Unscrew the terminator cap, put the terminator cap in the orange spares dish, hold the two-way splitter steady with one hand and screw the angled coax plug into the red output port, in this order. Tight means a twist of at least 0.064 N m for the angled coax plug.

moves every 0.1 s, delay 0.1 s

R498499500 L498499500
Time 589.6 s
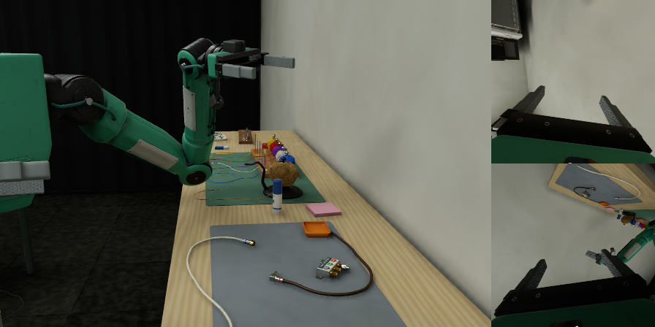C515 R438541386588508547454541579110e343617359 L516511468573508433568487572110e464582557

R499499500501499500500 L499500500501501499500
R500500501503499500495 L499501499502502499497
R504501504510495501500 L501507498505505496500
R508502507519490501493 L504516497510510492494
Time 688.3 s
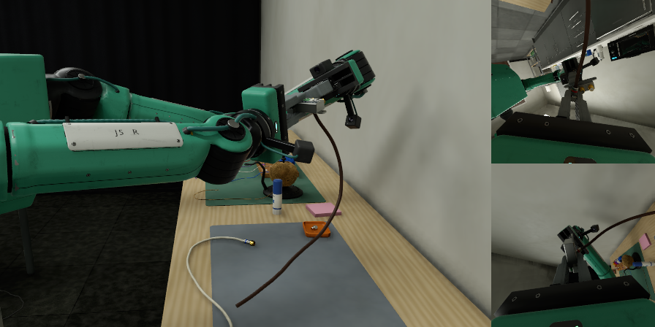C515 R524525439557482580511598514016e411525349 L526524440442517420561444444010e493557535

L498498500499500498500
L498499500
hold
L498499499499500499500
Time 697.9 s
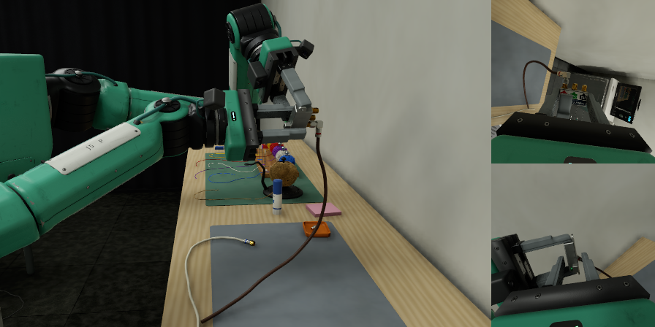C515 R524531434598499519514571431034e411554355 L524530429536569437513430430054e495546537

R472498494e490504485 L498499501501500499500
R466498493e488503482 L500501502502500499500
R463499494e486506481 L503508506505502500500
R463500494e486506482 L507517510509504500500
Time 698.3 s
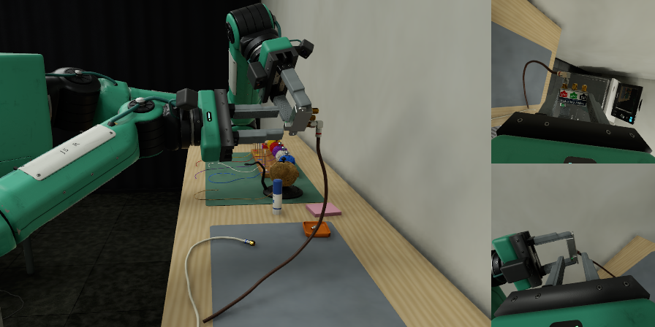C515 R511531431598499519514571431034e404557346 L525531429537570439512431428054e495546538

R469500495 L511525515513506499500
R475500496 L514531518516507498500
R484499497 L514534519516506499500
R492499499499500500500 L513535518515505499500
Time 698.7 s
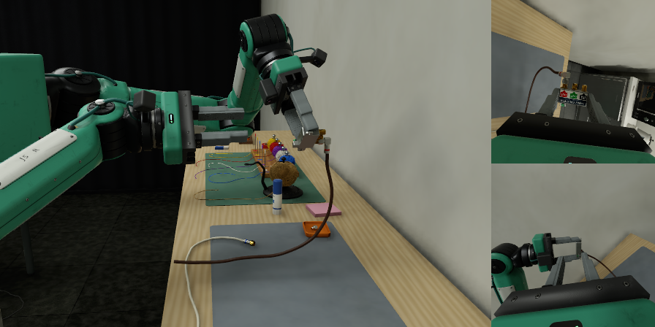C515 R500531429598499519514571431034e401559342 L530541435533579449505445417054e494546540

R496499499 L512537517515505499500
L511538515514505500500
L511537514513504500500
L510538514512504500500
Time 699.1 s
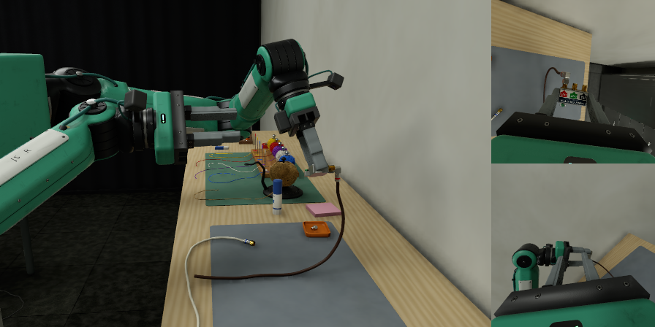C515 R498531429598499519514570430034e400559341 L536560443529590467497466406054e492548542

L510539514511504500500
L509540513511504500500
L509540512511503500500
L509540511510503501500
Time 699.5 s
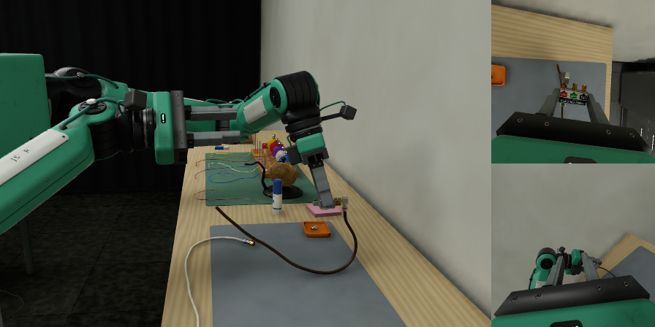C515 R498531429598499519514570430034e400558341 L541576449528594479491481402054e491550543

L508538511510503501500
L507537510509502501500e501507495
L505533508507502501500
L504528506505501500500
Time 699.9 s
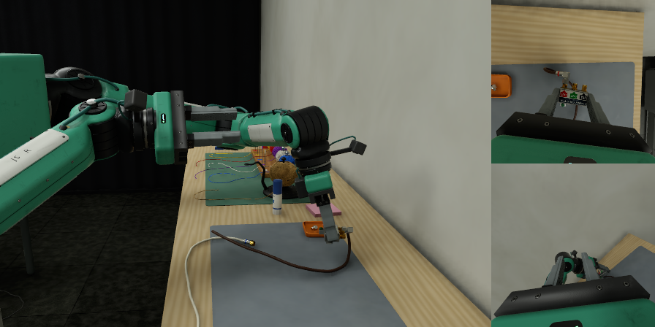C515 R498531429598499519514570430034e400559341 L545594453526596492487496401054e491553541

L501523503
L499519501
L498515501
L499511500500500500500
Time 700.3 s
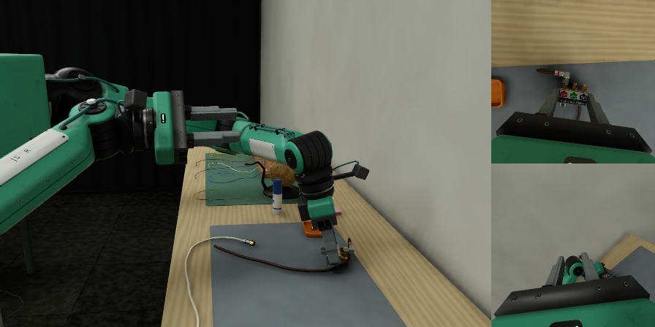C515 R498531429598499519514570430034e400559341 L546605455526596496486500401054e491556541

L499507500
hold
L499499500
hold
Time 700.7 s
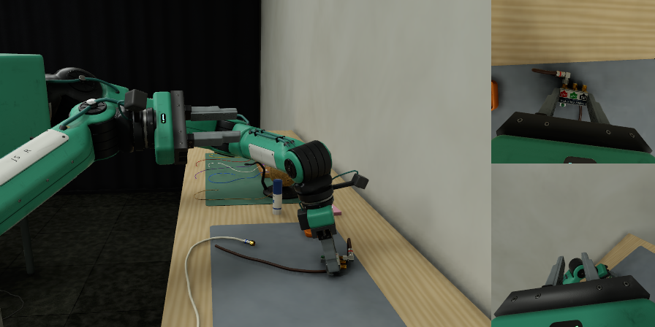C515 R498531429598499519514570430034e400559341 L546609455526597496486500401054e490557541

hold
hold
hold
L499498500
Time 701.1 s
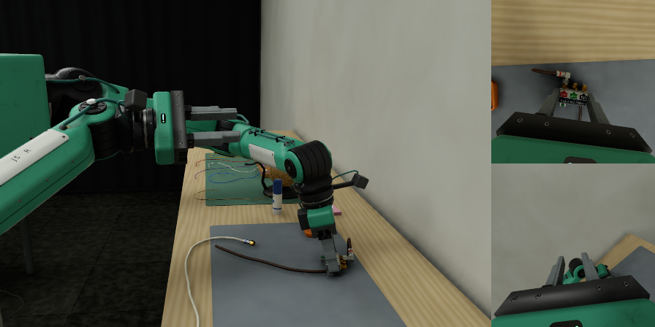C515 R498531429598499519514570430034e400559341 L546609455526597496486500401054e490557540

hold
hold
L499498499
L500496498
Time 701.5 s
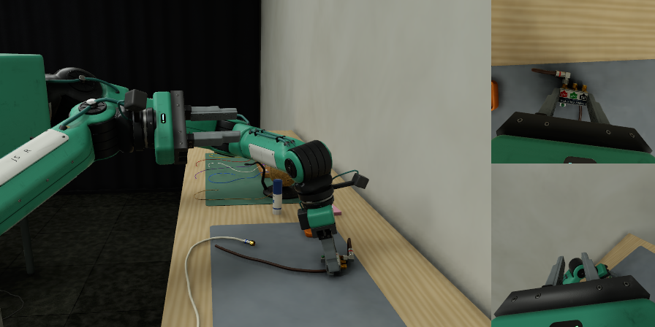C515 R498531429598499519514570430034e400559341 L546608455526597496486500401054e490557540

L501494494
L503492489
L505493483
L507495478
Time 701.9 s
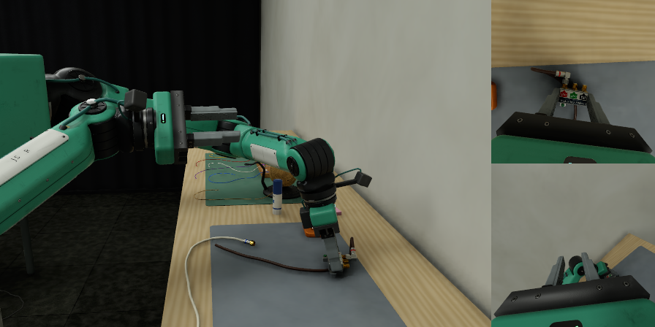C515 R498531429598499519514570430034e400559341 L547607452526597496486500401054e491558538

L507498477
L507500478
L505503483
L503504487
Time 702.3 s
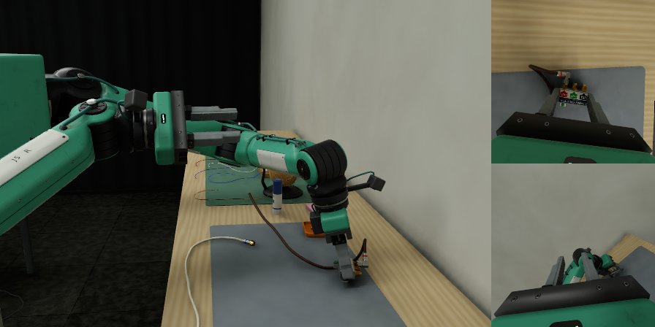C515 R498531429598499519514570430034e400559341 L551606443526597497486500401054e495561527

L501503493
L500501497
hold
hold
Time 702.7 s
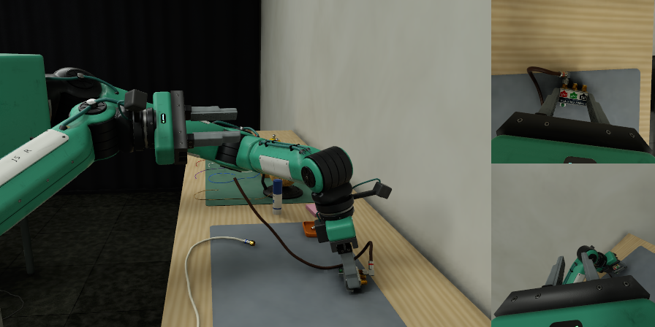C515 R498531429598499519514570430034e400559341 L552608439526597497486500401054e495563524

hold
hold
hold
hold
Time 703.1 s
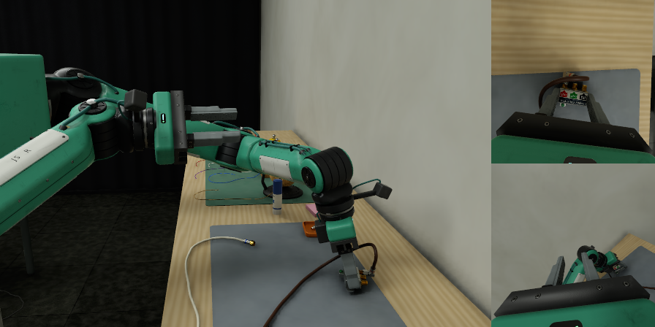C515 R498531429598499519514570430034e400559341 L552608439526597496486500401054e495563524

L498500500
L498502500
L499503500
L499503500
L499502500
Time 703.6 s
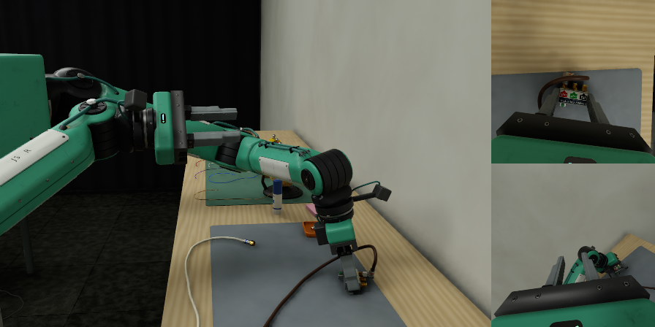C515 R498531429598499519514570430034e400559341 L552610439526597496486500401054e495564524

L499502500
L499498500
hold
hold
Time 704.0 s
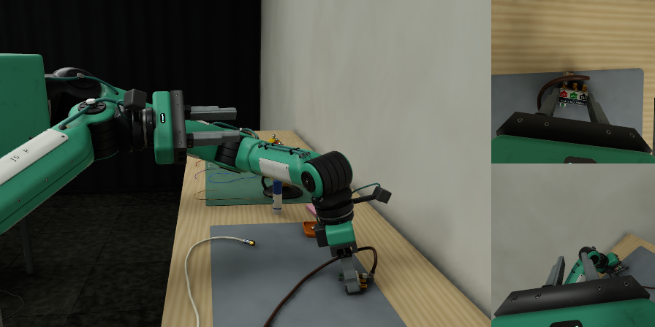C515 R498531429598499519514570430034e400559341 L552610439526597497486500401054e495564524

hold
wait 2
L499499500500500500512
hold
hold
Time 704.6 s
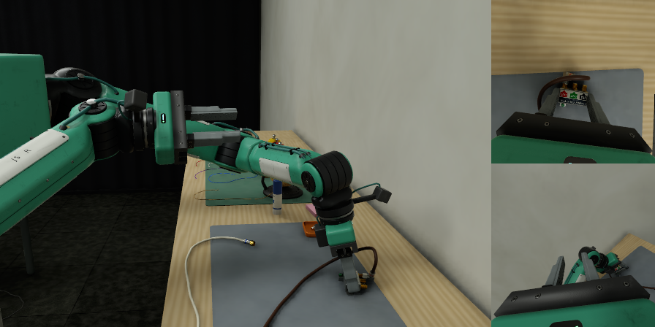C515 R498531429598499519514570430034e400559341 L552610439526597496486500401054e495564524

hold
L498498499
R497499498 L498497499
R492499495500500500505 L498494500
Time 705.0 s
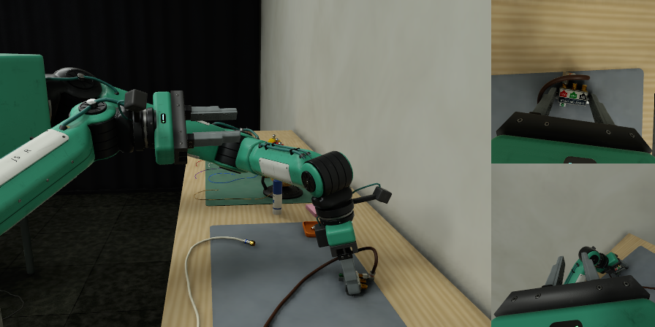C515 R498531428598499519514570430034e400559340 L552610439526597496486500401066e495564523

R484499488 L498487500
R475498481500500500509e481502479 L497479500
R467498473e473501471 L496473501
R462499469500500499508e467501468 L496469501
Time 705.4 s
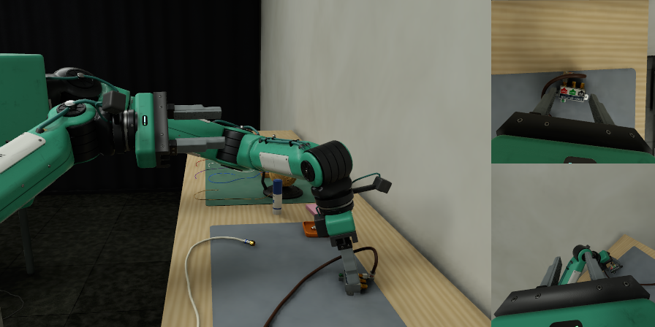C515 R488531420598500519514570430047e392559332 L551602439526597496486500401066e496561524

R461499468e463501468 L496466501
R462499468500500500505e461500470 L495463501500500500503
R467499473e465500475 L494459500
R475499480e473500483 L494459500
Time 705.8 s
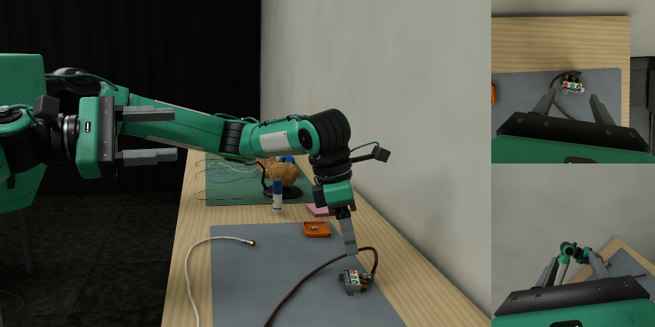C515 R474531408598499519514570430060e379559322 L550589439526596496486500401069e497557524

R486499489e484500490 L495465501
R494499495 L496473501
L497484500
L498492500
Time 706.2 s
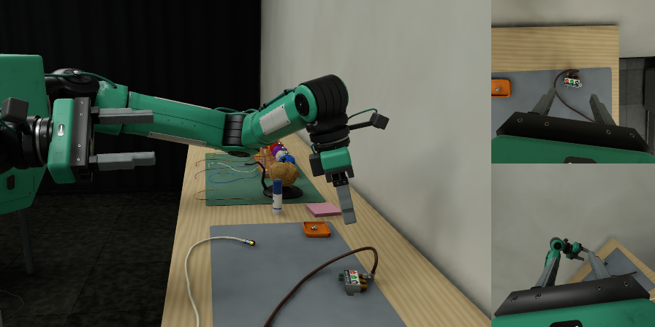C515 R469531404598499519514570430060e371559317 L549575440526597496486500401069e499553522

hold
R498499500
hold
hold
L498498499501502500500
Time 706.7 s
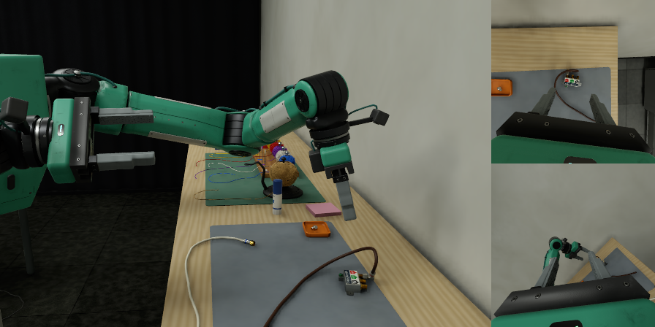C515 R469531404598499519514570430060e371559317 L548574440526597496486500401069e499552522

L496499498501506499497
L493500495503516496500
L489501492505527494495
L485501488507538492500
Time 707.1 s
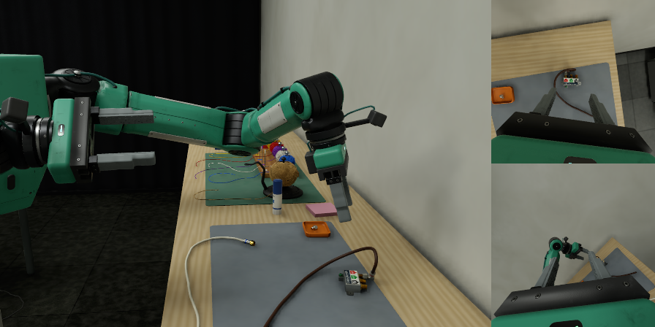C515 R469531404598499519514570430060e371559317 L547575438529596495469504405062e499552523

L482502487508544490495
L481503486509546489500e498495509
L479504486510547488496e498495508
L478504486511547487500e497498510
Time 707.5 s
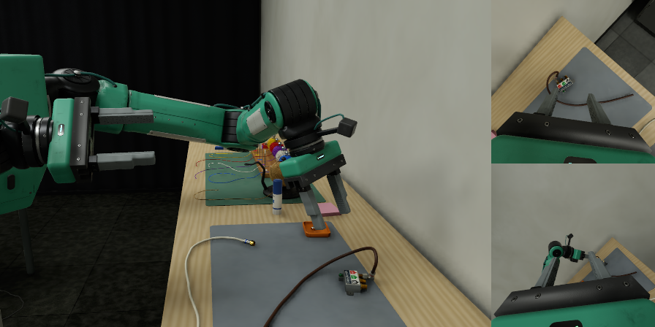C515 R469531404598499519514570430060e371559317 L539577432536592485419523446053e498551527

L478505486511546486495e497499509
L477506486511546486500e497498509
L476507486511546485496e497498508
L474509486511546484500e497498508
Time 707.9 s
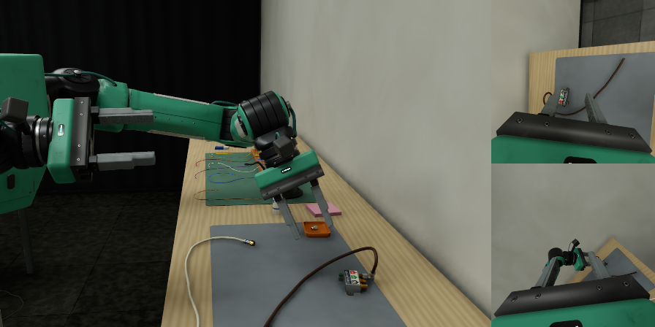C515 R469531404598499519514570430060e371559317 L528580425540587471415547523044e496549532

L473510486511546483495
L473511487511545482500
L472512487510544481496
L471513487509544480500
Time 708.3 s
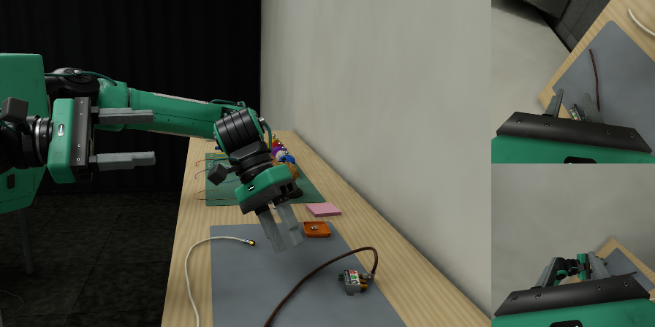C515 R469531404598499519514570430060e371559317 L518585420538583459457555571035e495549535

L470514488508544480496
L469515489508544479500
L469515489507543477500
L467516489505543476500
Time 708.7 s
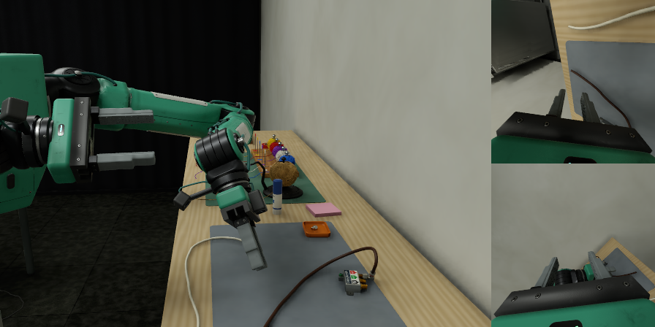C515 R469531404598499519514570430060e371559317 L504592415530577444537545581031e493550538

L466517490504542476500
L466517491503541475500
L467516491501539475500
L470513493500534478500
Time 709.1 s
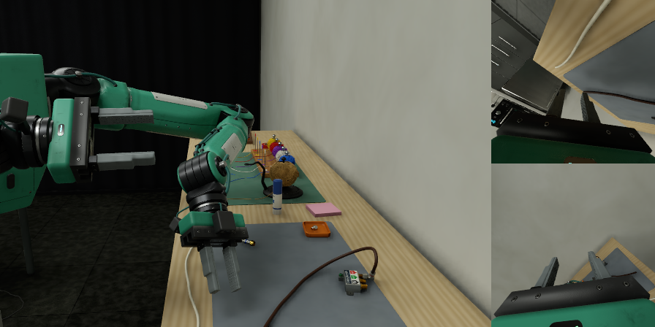C515 R469531404598499519514570430060e371559317 L489600411518570431589518541031e492551540

L475510495500527482500
L484506497500517489500
L491503498499508495500
L496501499499503498500
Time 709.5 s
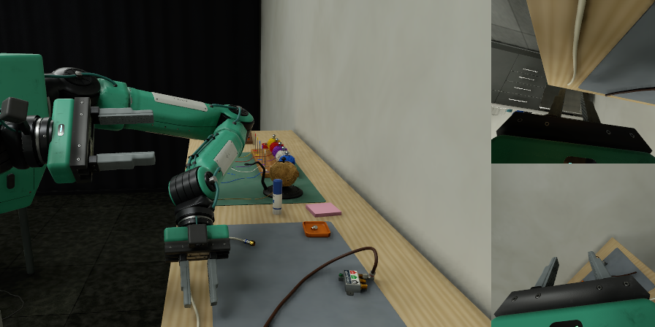C515 R469531404598499519514570430060e371559317 L482603409511567427599501515031e492551540

hold
hold
L499500500501500500497
L499502499
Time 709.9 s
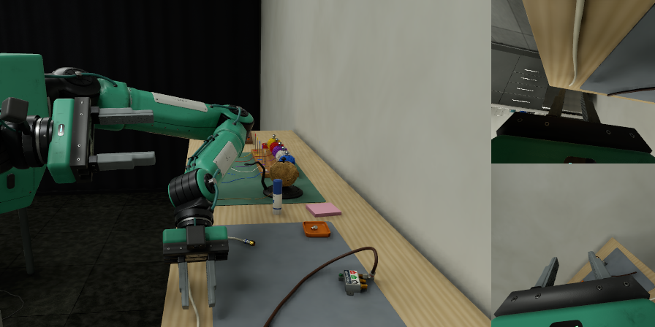C515 R469531404598499519514570430060e371559317 L482604409510567426599500513028e492551540

L498506498500500500497e502501496
L497510498
L497510499500500500497
L498509499
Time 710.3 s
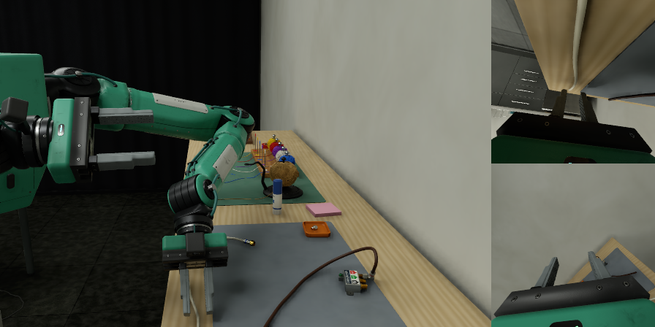C515 R469531404598499519514570430060e371559317 L481608408510567426599500513022e493553539

L499505500500500500496
L499502500
L499500500
hold
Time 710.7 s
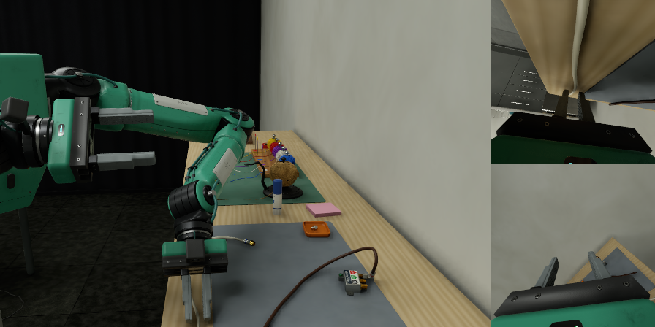C515 R469531404598499519514570430060e371559317 L481609408510567426599500513018e492553538

L499499500500500500497
hold
L499499500500500499497
hold
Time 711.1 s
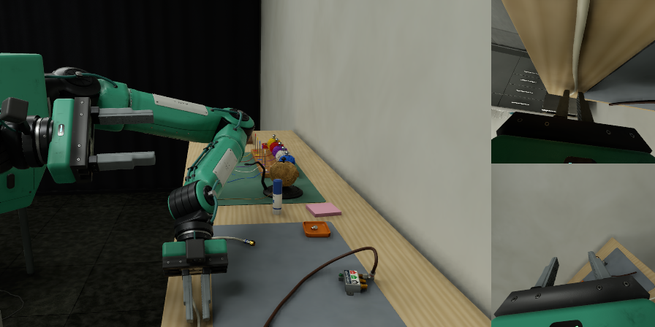C515 R469531404598499519514570430060e371559317 L481609408510567426599500513012e492553538

L498499500500500500497
hold
L499499500500500500497
hold
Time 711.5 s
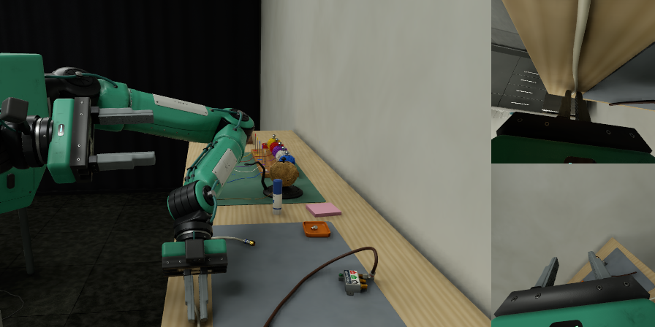C515 R469531404598499519514570430060e371559317 L481609408510567426599500513004e492553538

hold
L500498500500499500500
L502497500500498500497
L507496502500495500500
L513496504500491500500
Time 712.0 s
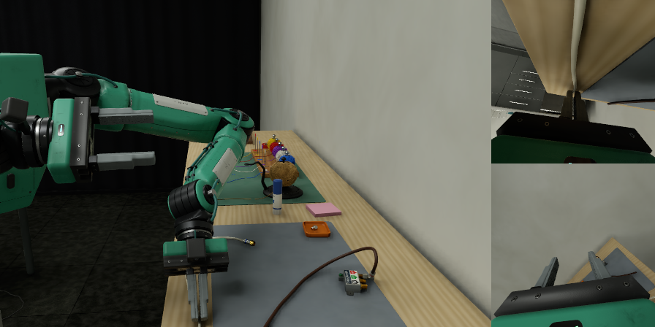C515 R469531404598499519514570430060e371559317 L483609409512567427599500517003e492553539

L518497505500488500506
L522498506500486499500
L520500505500488499506
L515501504500490500500
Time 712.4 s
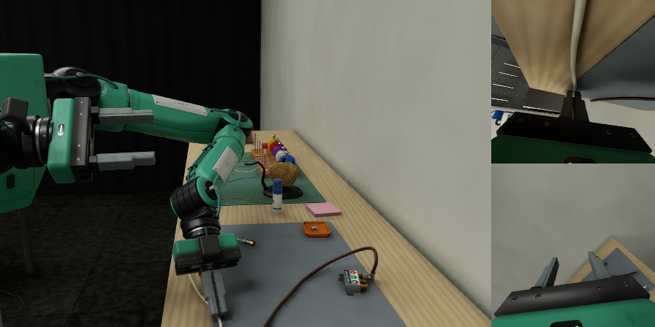C515 R469531404598499519514570430060e371559317 L492608411526567430594500535004e491555540

L507502502500494500500
L502501501
hold
hold
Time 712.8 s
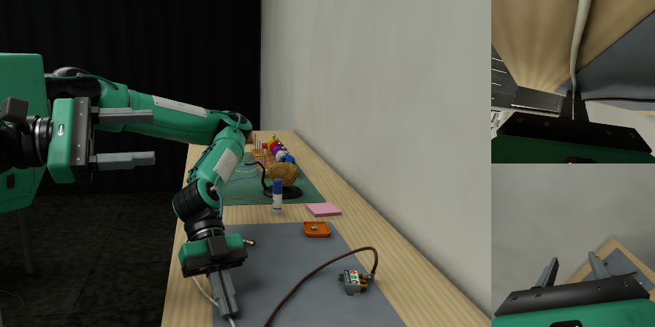C515 R469531404598499519514570430060e371559317 L494609412529567432592500540004e491555540

L499500500500499500500
hold
hold
L499500500500500500520
hold
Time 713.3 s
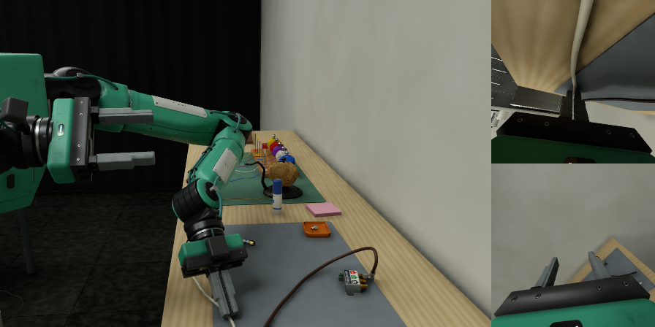C515 R469531404598499519514570430060e371559317 L494609412530567432591500541004e491556540

hold
hold
hold
L499497500
L499495500
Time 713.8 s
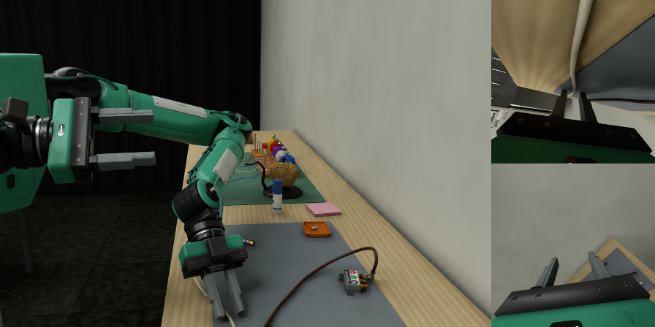C515 R469531404598499519514570430060e371559317 L494609412530567432591500541024e491556540

L498490501
L498484502500500499508
L500477505
L501471508501500500524
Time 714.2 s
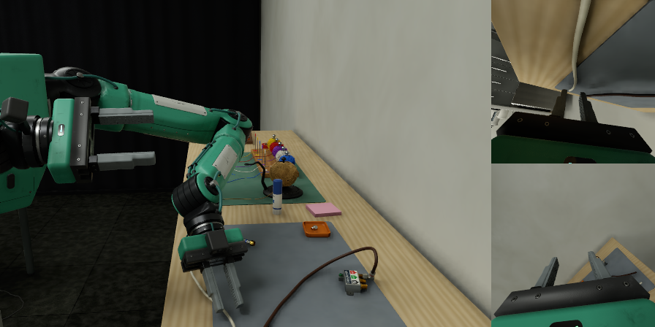C515 R469531404598499519514570430060e371559317 L494605412530567432591500541024e491554540

L503465512
L505464514500500500510
L506468512
L504475510
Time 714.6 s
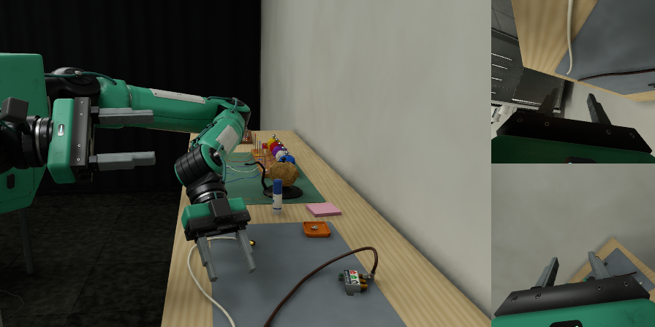C515 R469531404598499519514570430060e371559317 L496592417530567432591500541058e490546546

L502485506
L501492502
hold
hold
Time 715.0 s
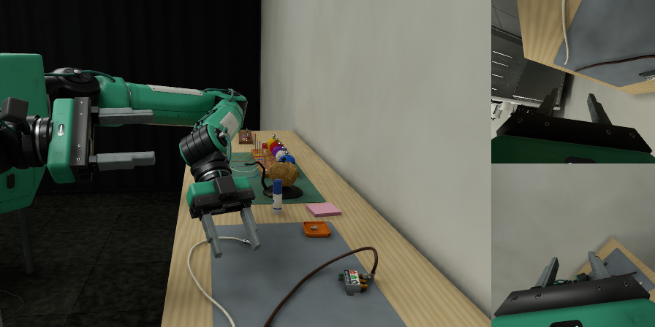C515 R469531404598499519514570430060e371559317 L498584420530567432591500541058e489542550

hold
R498499500
hold
hold
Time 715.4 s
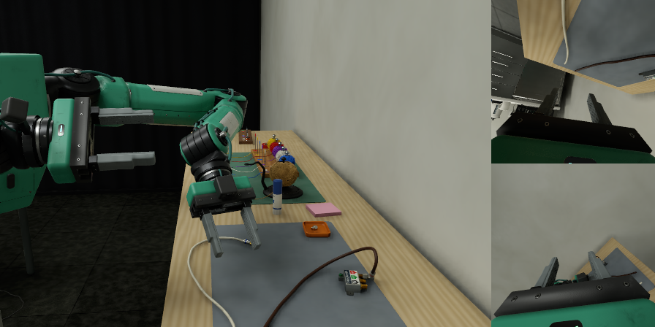C515 R469531404598499519514570430060e371559317 L498584420530567432591500541058e489541550

L498499500
hold
hold
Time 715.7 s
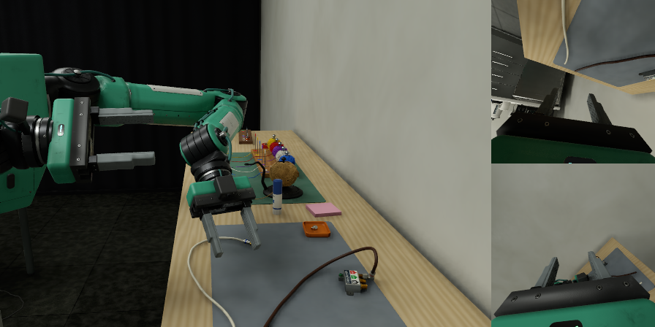C515 R469531404598499519514570430060e371559317 L498584420530567432591500541058e489542550

hold
hold
hold
hold
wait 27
done
